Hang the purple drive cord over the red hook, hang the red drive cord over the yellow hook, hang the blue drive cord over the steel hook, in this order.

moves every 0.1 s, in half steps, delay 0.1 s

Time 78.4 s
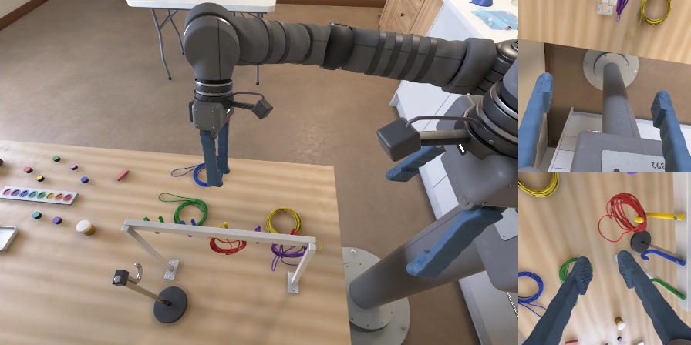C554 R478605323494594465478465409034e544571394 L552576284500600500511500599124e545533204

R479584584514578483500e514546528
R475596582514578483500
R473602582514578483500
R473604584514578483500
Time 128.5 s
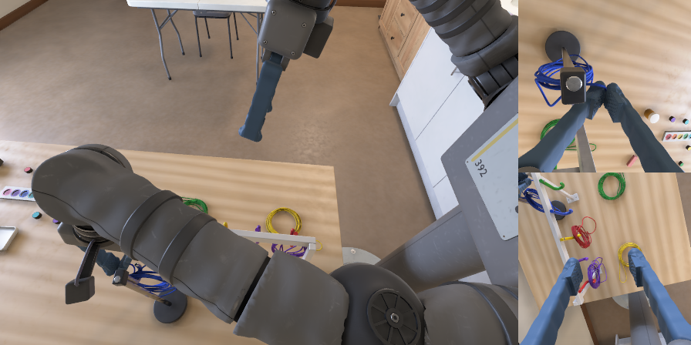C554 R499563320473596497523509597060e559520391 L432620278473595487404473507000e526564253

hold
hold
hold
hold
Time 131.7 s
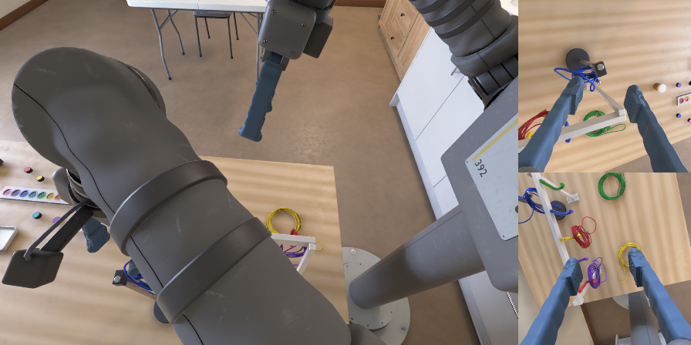C554 R499563320473596497523509597060e559520391 L449590275465593486415475546053e530548230

L570488460475578500500
L570488460475578500500e541492402
L570486460474578502500e544494405
L570486460472578501500e547496408
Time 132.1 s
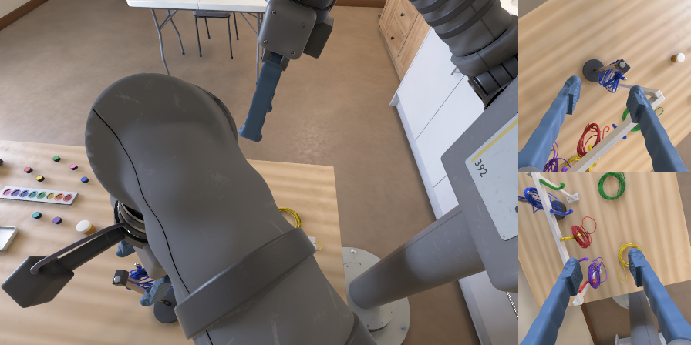C554 R499563320473596497523509597060e559520391 L460587268458590490444483581060e536545212

L567486461474578502500
L560488465477568501500
L549492472481556500500
L531494483487536500500
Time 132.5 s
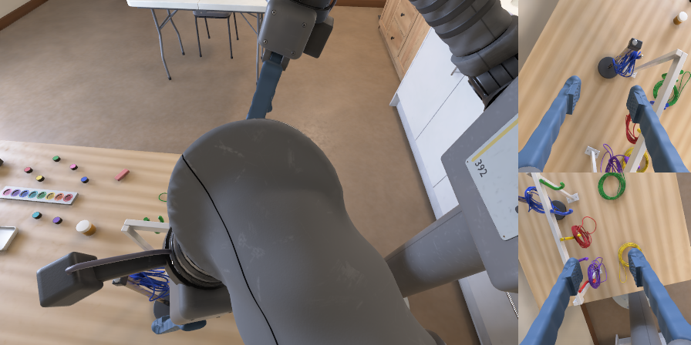C554 R499563320473596497523509597060e559520391 L471585262453588496483496598060e544545197

hold
L505500497
hold
hold
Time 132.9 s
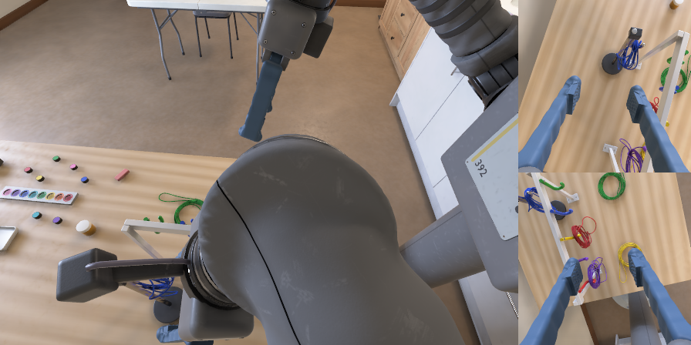C554 R499563320473596497523509597060e559520391 L474585260453588498495500600060e547544192

hold
hold
hold
hold
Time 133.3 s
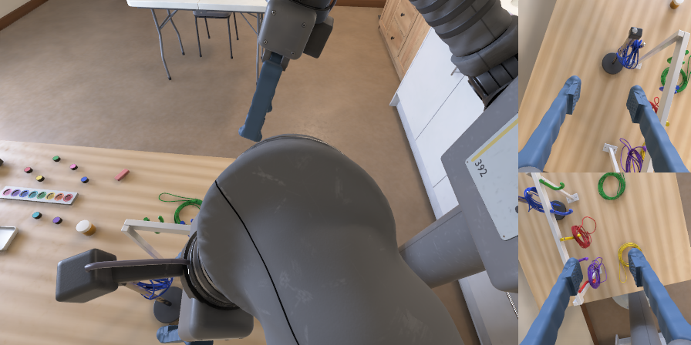C554 R499563320473596497523509597060e559520391 L474585260453588498495500600060e547544192

hold
hold
hold
hold
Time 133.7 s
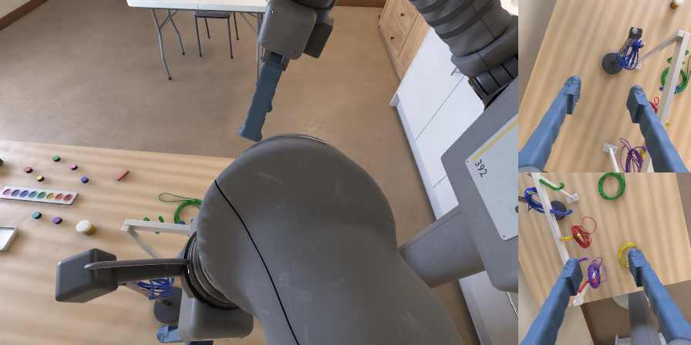C554 R499563320473596497523509597060e559520391 L474585260453588498495500600060e547544192

hold
hold
hold
hold
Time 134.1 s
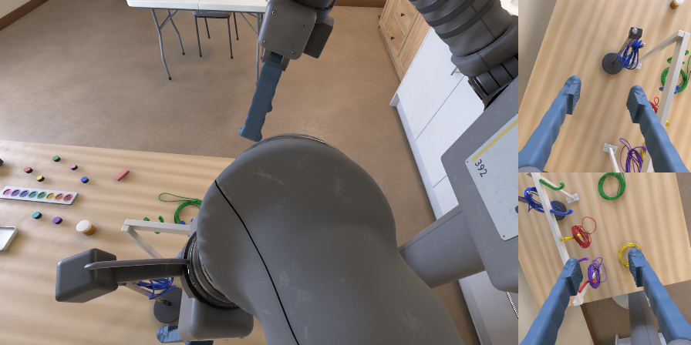C554 R499563320473596497523509597060e559520391 L474585260453588498495500600060e547544192

hold
hold
hold
hold
